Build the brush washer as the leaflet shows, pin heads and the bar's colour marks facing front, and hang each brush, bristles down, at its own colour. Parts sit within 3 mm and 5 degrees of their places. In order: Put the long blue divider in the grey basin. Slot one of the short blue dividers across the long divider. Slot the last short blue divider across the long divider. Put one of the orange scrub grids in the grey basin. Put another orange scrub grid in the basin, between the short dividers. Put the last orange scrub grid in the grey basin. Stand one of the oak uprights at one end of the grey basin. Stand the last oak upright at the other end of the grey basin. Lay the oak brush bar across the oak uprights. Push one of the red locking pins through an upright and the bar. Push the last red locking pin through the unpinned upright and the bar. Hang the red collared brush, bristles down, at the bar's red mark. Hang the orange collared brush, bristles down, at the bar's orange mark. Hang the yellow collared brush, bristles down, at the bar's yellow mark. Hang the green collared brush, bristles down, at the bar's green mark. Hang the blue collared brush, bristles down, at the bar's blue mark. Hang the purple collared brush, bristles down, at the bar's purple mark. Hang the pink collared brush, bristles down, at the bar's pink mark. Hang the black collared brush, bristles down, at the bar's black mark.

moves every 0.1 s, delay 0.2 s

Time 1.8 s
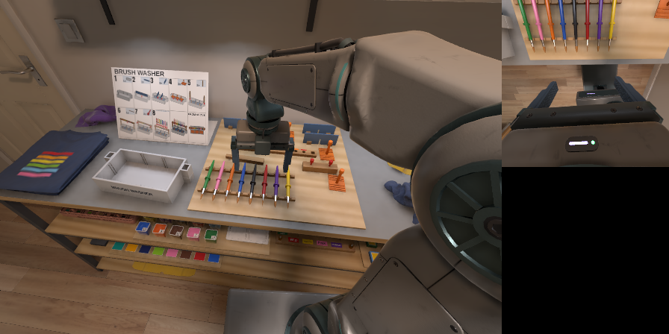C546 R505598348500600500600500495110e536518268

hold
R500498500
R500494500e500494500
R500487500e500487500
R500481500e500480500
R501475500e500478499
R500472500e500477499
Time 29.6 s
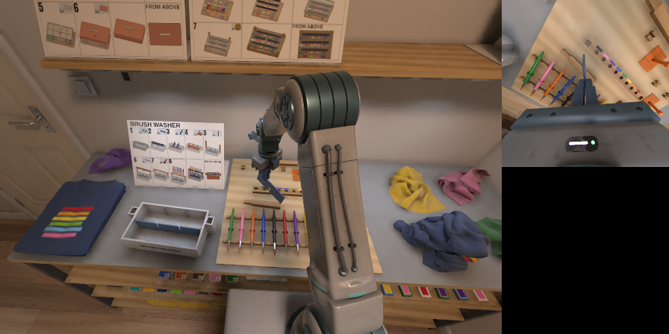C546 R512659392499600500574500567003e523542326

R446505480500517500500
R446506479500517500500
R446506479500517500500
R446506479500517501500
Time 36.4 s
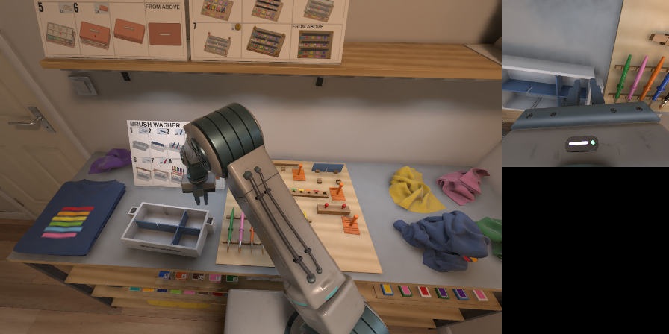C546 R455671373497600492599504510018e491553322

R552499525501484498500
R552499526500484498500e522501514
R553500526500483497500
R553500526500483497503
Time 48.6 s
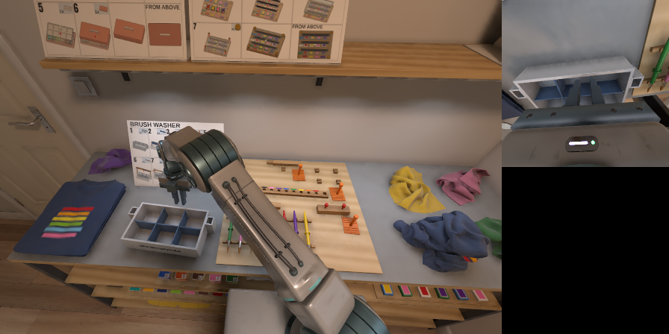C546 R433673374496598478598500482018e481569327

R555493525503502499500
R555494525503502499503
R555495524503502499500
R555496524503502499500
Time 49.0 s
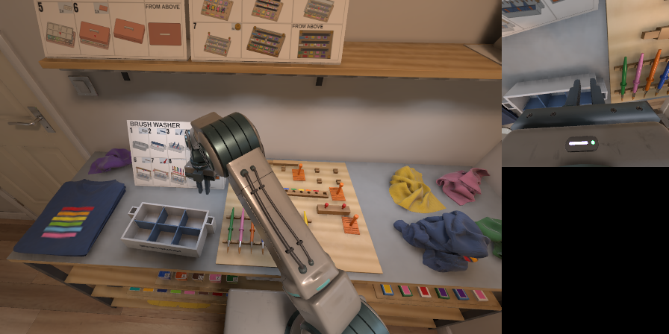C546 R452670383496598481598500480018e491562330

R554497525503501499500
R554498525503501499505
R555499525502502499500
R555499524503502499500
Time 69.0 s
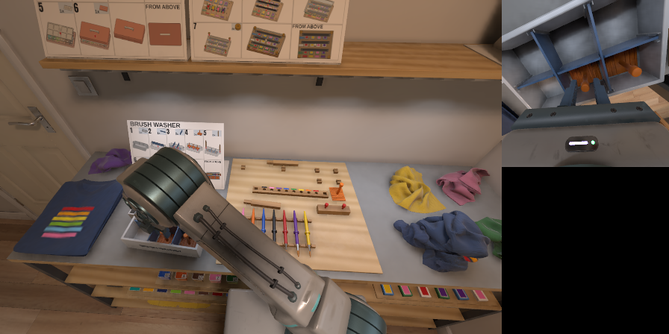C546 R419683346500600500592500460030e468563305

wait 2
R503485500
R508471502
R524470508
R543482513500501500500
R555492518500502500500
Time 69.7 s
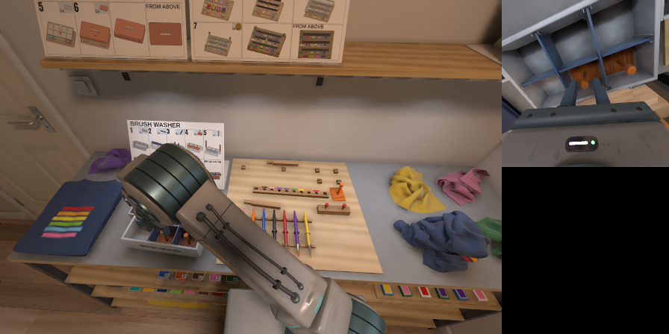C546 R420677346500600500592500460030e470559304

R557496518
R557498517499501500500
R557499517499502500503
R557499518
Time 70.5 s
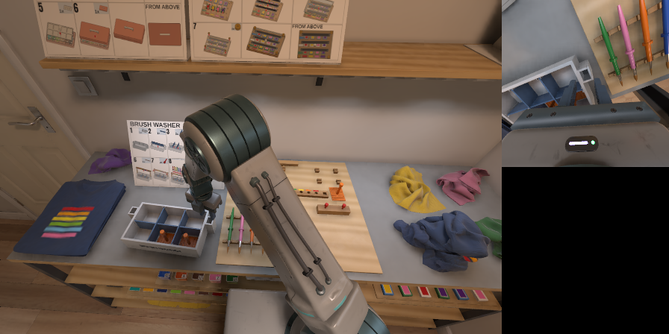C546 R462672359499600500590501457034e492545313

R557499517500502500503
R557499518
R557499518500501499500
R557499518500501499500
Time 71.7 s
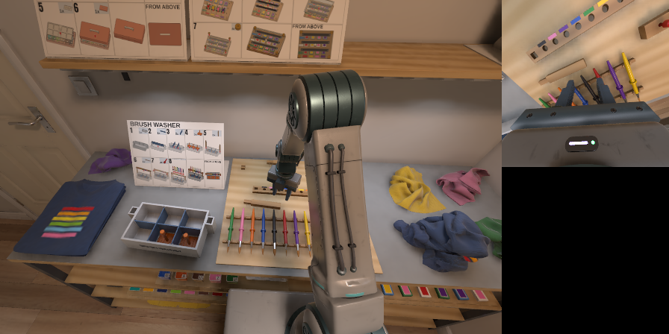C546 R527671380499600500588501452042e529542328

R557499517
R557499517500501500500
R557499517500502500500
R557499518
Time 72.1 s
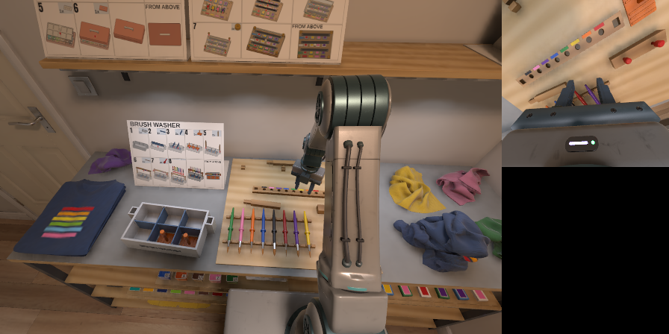C546 R550671387499600500587501450042e541546332

R556500518
R556499518501501500500
R554499517501502500500
R545499514
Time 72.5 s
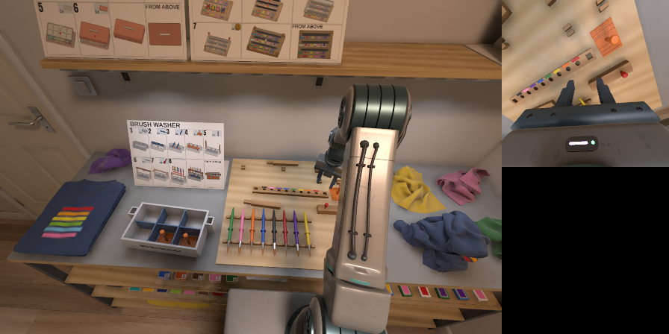C546 R575670395499600500586501448042e553551336

R532500510500501499500
R516500505
hold
R500500500
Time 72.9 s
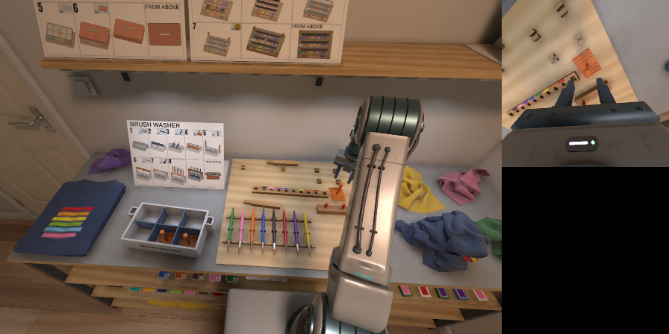C546 R594670401499600500585501447042e563558338

hold
hold
R500509500
R499519501
R499524500
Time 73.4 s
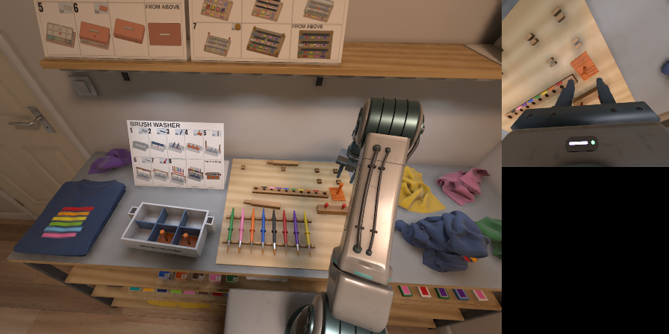C546 R595670402500600501585501447042e563559339

R500522501
R500519499
R500516500
R500509500
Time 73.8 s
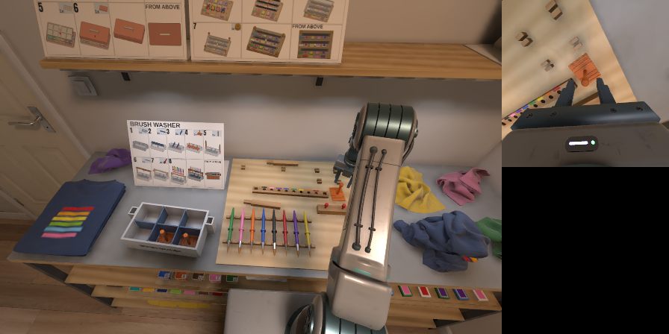C546 R595678402500600500585500447042e564563341

R500503500
hold
R500500500500500500460
R500500500500500500460
R500500500500500500472
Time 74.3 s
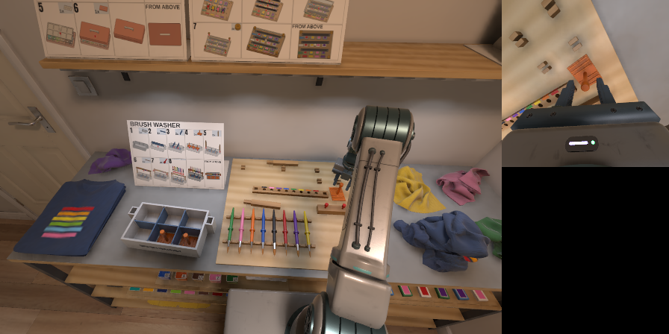C546 R595682402500600500585501447042e565566343

hold
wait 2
R498484499
R493470498500499500500
R476465494500495500500
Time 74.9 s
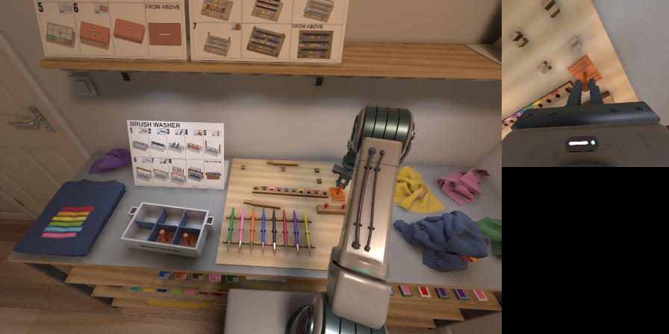C546 R595682402500600500585501447014e565566343

R458475489500491500500
R446484487500488500500
R443490485500488500500
R442494484500488501500
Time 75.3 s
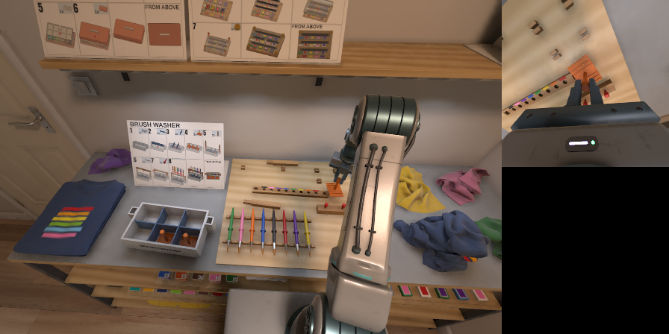C546 R586671400500600501588501452014e559556338

R442495484499488501500
R442495485499488500500
R442494485500488500500
R442494485500487500500
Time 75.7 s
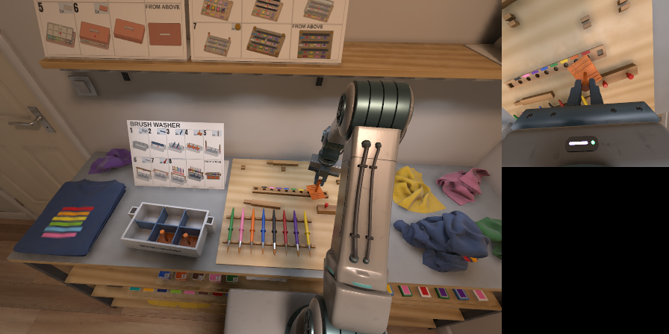C546 R563668393499600501595501467014e548547333

R442494484500487500500
R442495485499488500500
R442495485499488500500
R442495485500488500500
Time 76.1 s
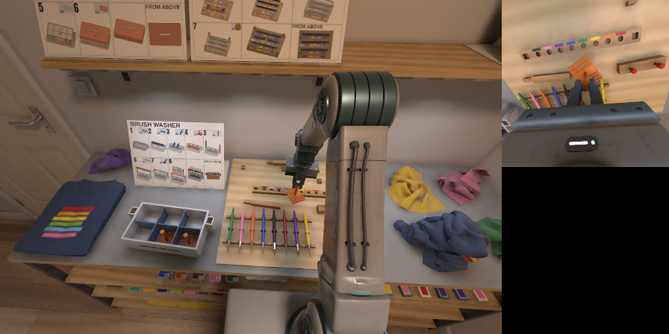C546 R543666388500600501598501482014e538542328

R442494484500488501500
R442494485500488501500
R443495485500487500500
R442495485500487500500
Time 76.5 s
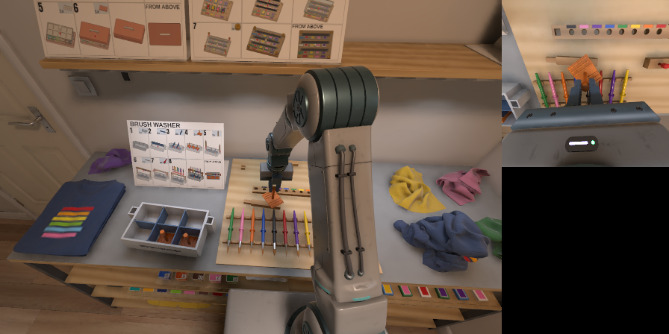C546 R517664381499600501600501501014e527539323

R442494484500488500500
R442494485500488500500
R442494485500488500500
R442494485500488501500
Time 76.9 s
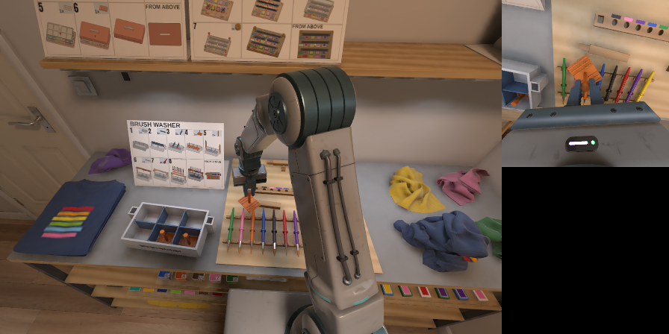C546 R497662375499600500599501517014e518538320

R443495485500488501500
R442495485500488501500
R442495485500487500500
R442494485500487500500e471509494
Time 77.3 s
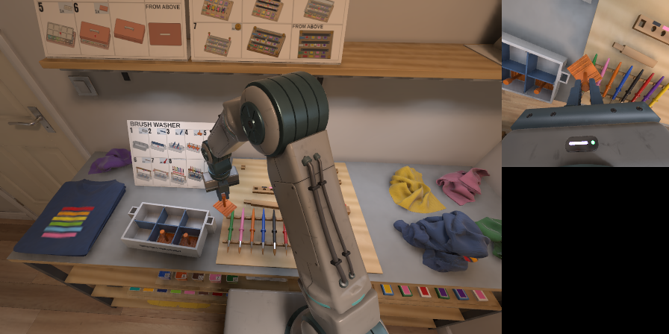C546 R474660369499600500595501532014e509539317

R442494485500488500500e471511494
R442495485500488500500
R442495485500488500500
R442494485500488501500
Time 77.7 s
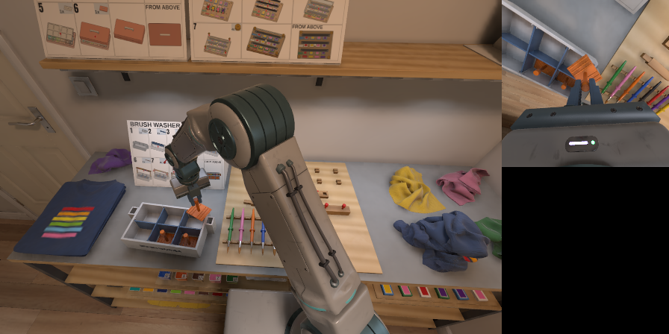C546 R447657362499600500586501550014e497543315

R443494485500488501500
R443495485500487500500
R442496485500488500500
R443502485500488500500
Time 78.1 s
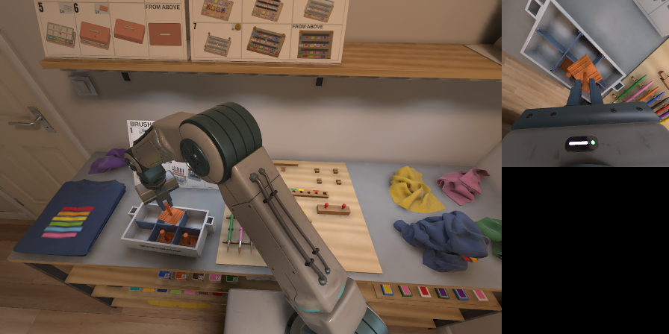C546 R427655357499600500578501562014e487550314

R447508486500489501500
R464517490500492501500
R481521495
R495515499
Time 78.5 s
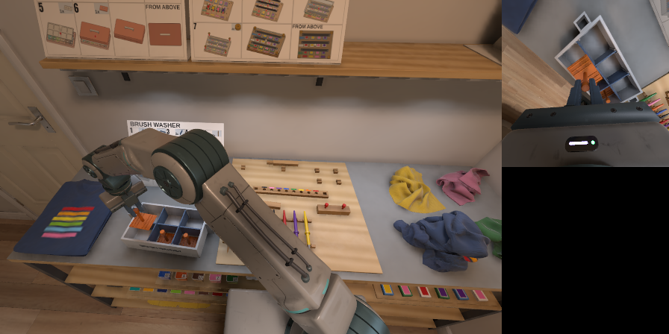C546 R402656350500600499565501576014e474562313

hold
R501500500501499500500
hold
R500500500500500500500
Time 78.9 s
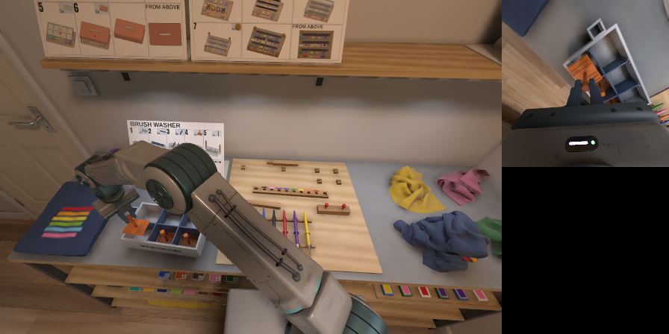C546 R397661349499600499563501578014e470568314

R500503500
R501509500500500499500
R501516500
R500520500
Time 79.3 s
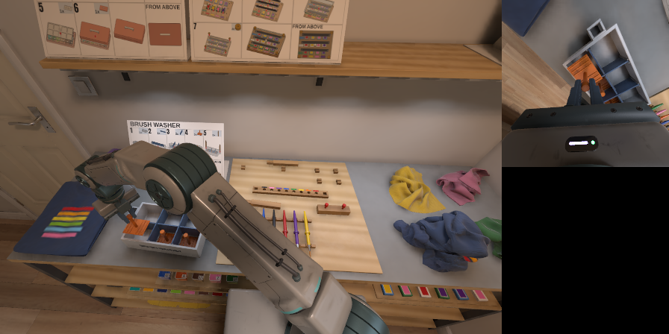C546 R397662349499600499562501578014e470568314

R501523500
R501525500
R501526500
R500526500
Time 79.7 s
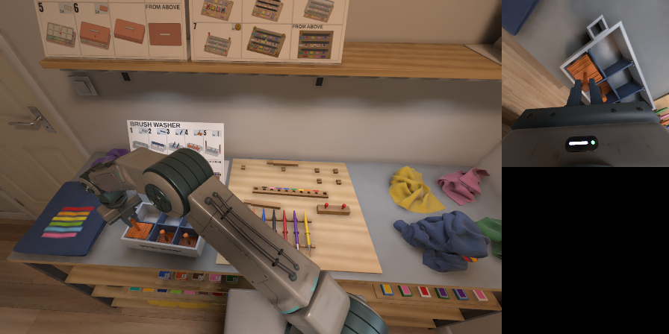C546 R397668349500600500562500579014e468572314

R500522500
R500518500
R500511500
hold
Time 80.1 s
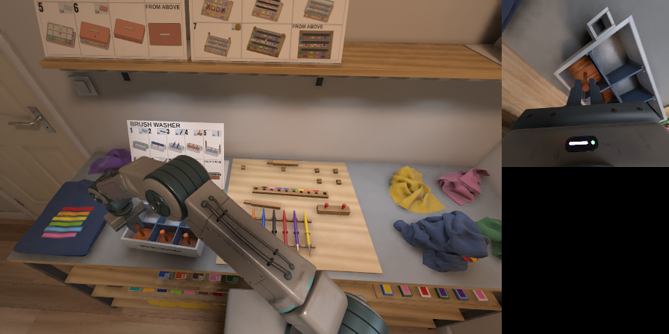C546 R397678349500600500562500578014e466577316

hold
hold
R500500500500500500516
hold
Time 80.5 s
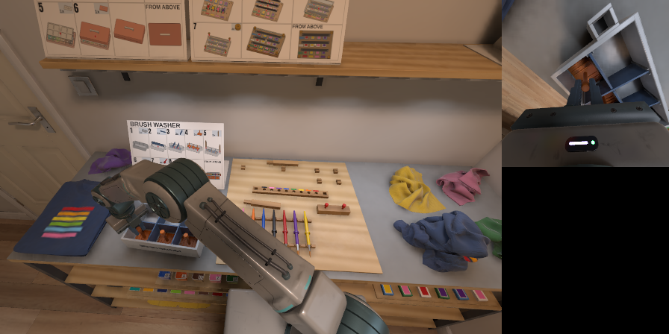C546 R397682349500600500562500578014e465579316

hold
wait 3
R503484502
R507471505500499500500
R522469516501497499500
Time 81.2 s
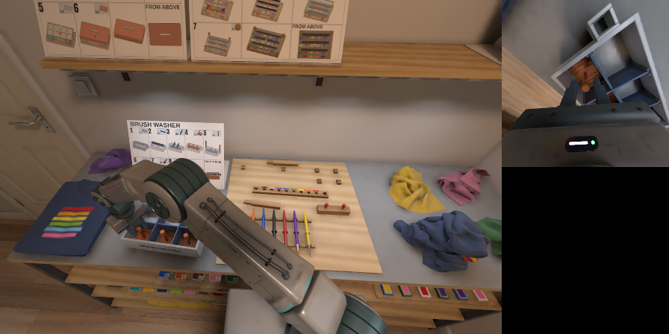C546 R397682349500600500562500578030e465579316

R537480527501495498500
R547489536502495497500
R549494537502494497500
R550497536502494496500
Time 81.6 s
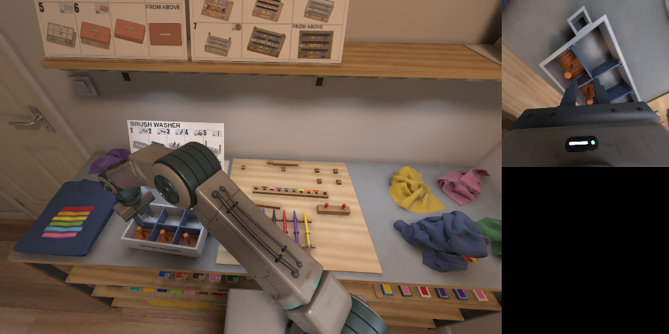C546 R407672356501600501558498581030e472570318

R549497536502494496500
R549497536502494496500
R549497536501494497500
R549499536501494497500
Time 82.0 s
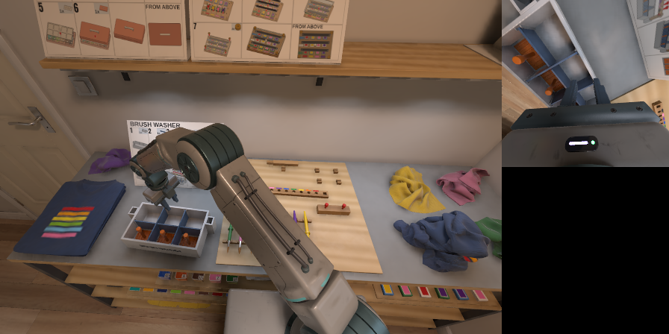C546 R427671371506600505551493586030e481564324

R549500537502494497500
R549501536502494496500
R549502536502494496500
R549503537501494496500
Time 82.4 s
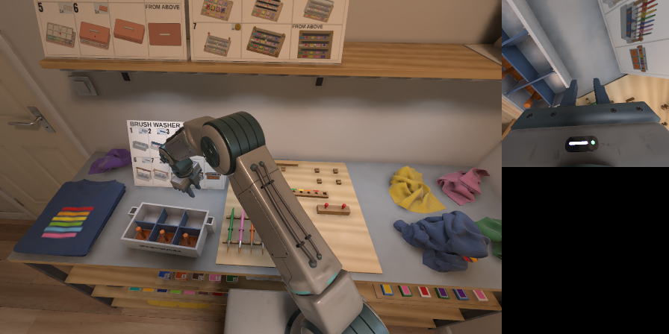C546 R443670384509599507544490589030e491562330

R549504537501494496500
R549504537502494497500
R549505536502494497500
R549506536502494496500
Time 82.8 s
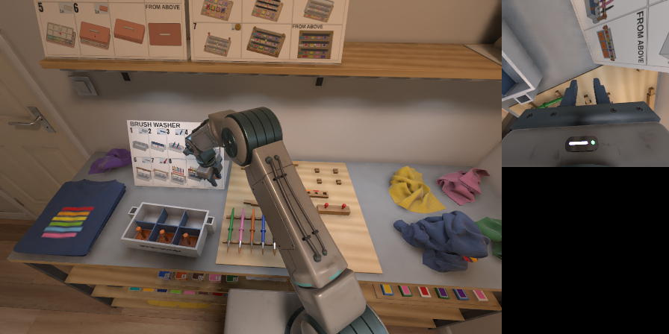C546 R465672401514599510535486593030e499563336

R549507536501494496503
R549507536501494496500
R549506537501494496500
R549507536502494496500
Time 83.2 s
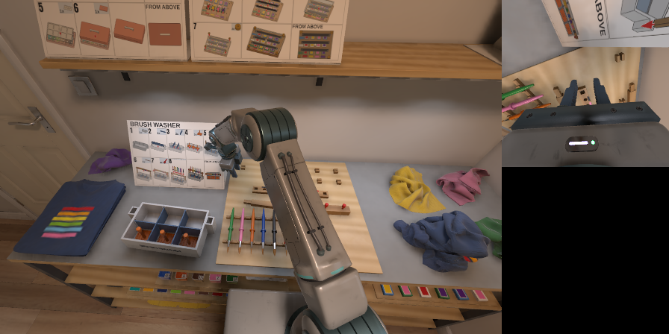C546 R482674413517598513527483595030e508567342

R548508536502494496500
R549508536501494496500
R548508536501495496500
R549509536501495496500
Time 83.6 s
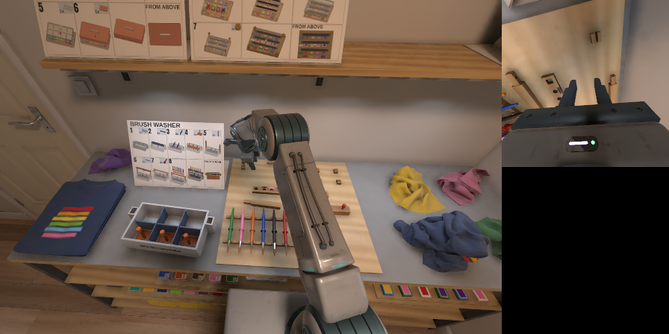C546 R504677430522596517517480596033e517573349

R546508535501494497500
R538507528501495497500
R527505520501497498500
R514503511
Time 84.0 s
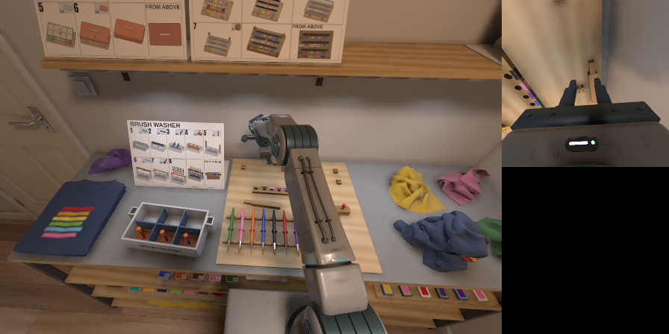C546 R521680442525595518510479597033e526585355

hold
hold
hold
hold
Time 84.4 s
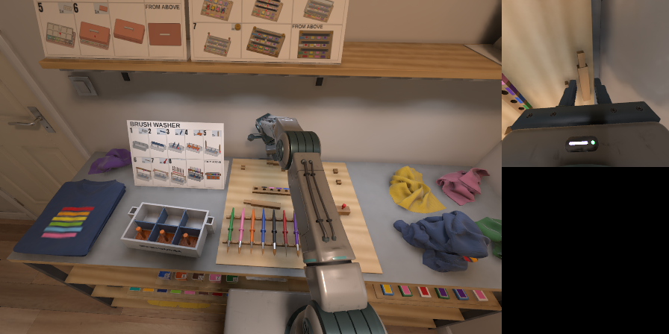C546 R529682448526595520507478597033e529591357

hold
R501509501
R503518502500499499500
R504524503
R504521503
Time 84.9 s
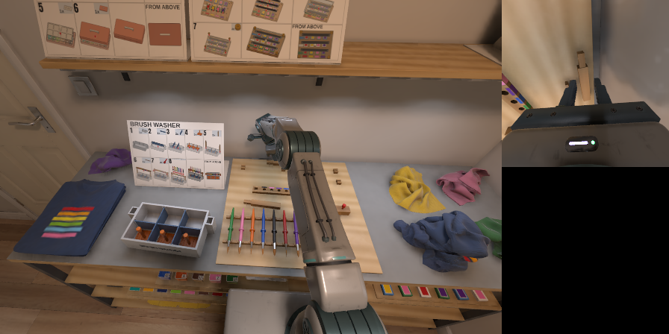C546 R529682448526595520507477597033e529591357

R503518502
R503516502
R501510501
hold
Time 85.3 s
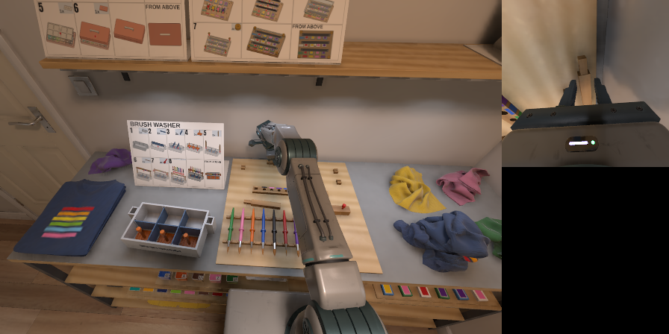C546 R530690449526594520506478597033e529599359

R500499500
hold
R500500500500500500467
hold
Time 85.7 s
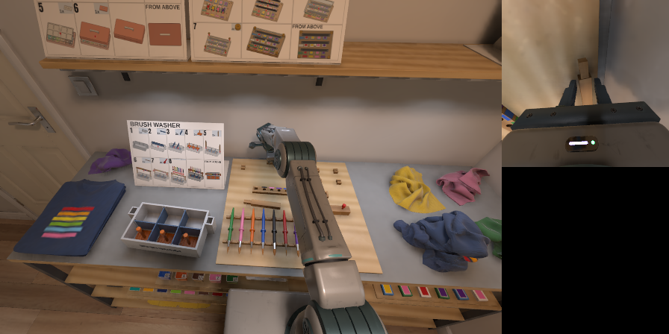C546 R530694449526594520506478597033e529601359

R500500500
hold
hold
hold
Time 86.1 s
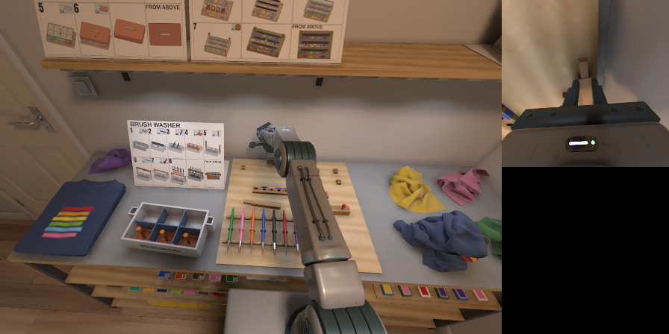C546 R530693450526594520506477597023e529601359

R498487498500500501500
R494473495500500502500
R482463485502500506500
R469467473503500510500
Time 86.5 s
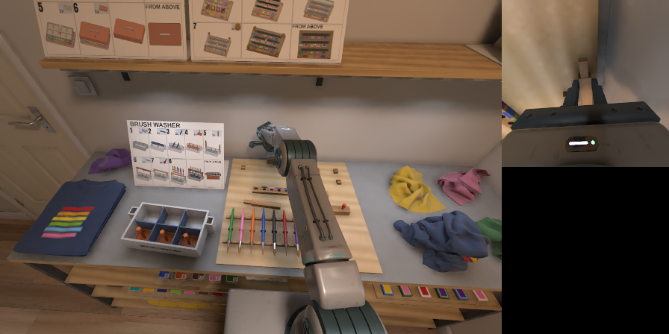C546 R530690449526595520506477597023e529599358

R461472465506499512500
R459476462507498512500
R461478460510498512500
R463478459512498512500
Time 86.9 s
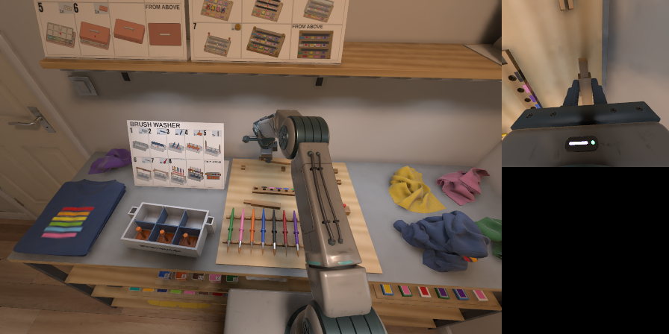C546 R518678438513595527508472596023e529577353

R464478458514498512500
R464477458515498511500
R464478459515498511500
R462478459515498511500
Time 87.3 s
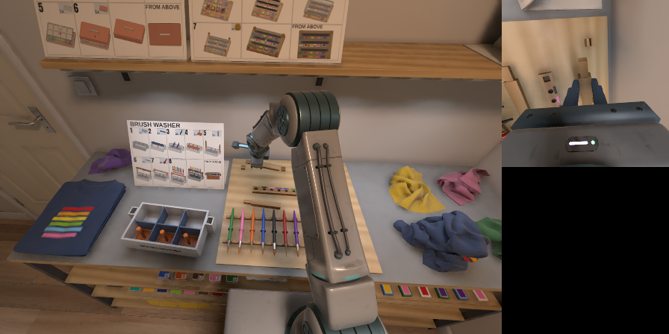C546 R503669422497590543512457590023e525556340

R461478460514498511500
R459478462513498512500
R456479465510498512500
R454481467507497513500
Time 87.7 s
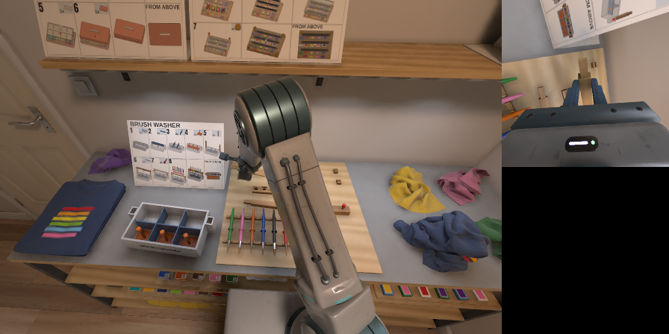C546 R488660406482578560517442580023e507544322

R450483469504496514500
R447485472501495515500
R444488476497495515500
R442489479494494515500
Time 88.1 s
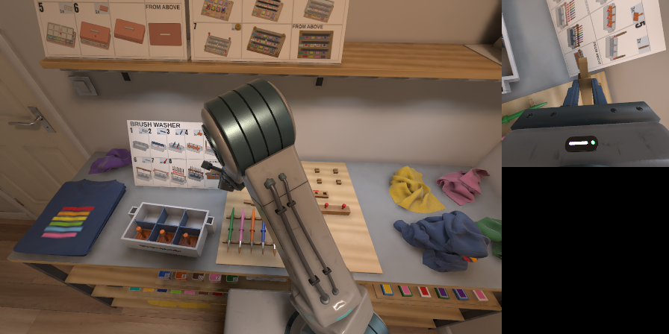C546 R469653393466567566525439575023e498539309

R442491482490493515500
R442493485488492515500
R443495488487492515500
R444496489487492514500
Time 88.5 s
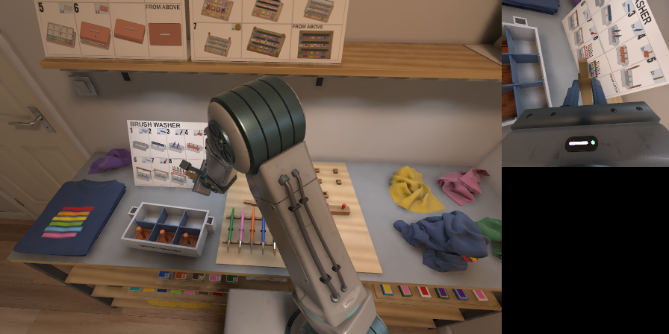C546 R446648384448564556530453583023e501537308

R445496491487492514500
R445496492486492514500
R445496492486492514500
R444494492487492515500
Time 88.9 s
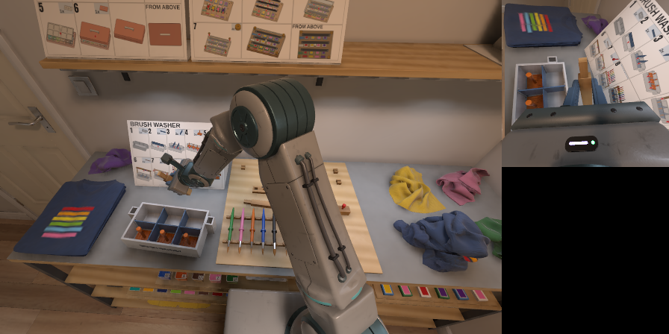C546 R423647380431561538528474593023e506542319

R443493491488493515500
R443494491489494516500
R443499489490494516500
R447506490492495515500e484550525
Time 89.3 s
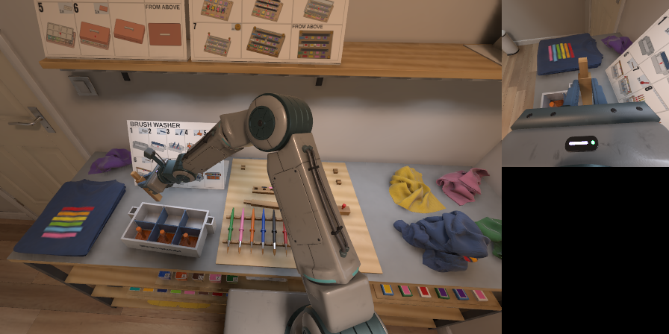C546 R403645376418553522522494597023e512555336

R463515493495497511500
R480519496498498506500
R495515499
hold
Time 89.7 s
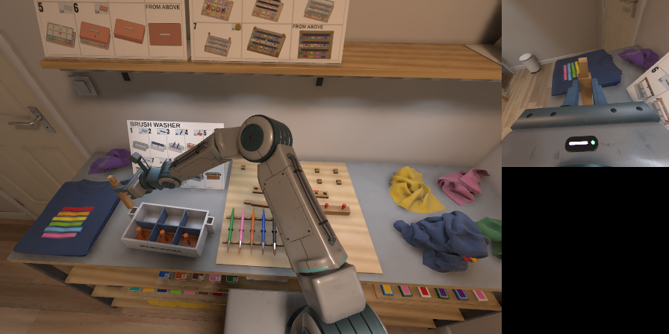C546 R383646372408538511515509598023e507574346

hold
hold
hold
R501502501499501499500
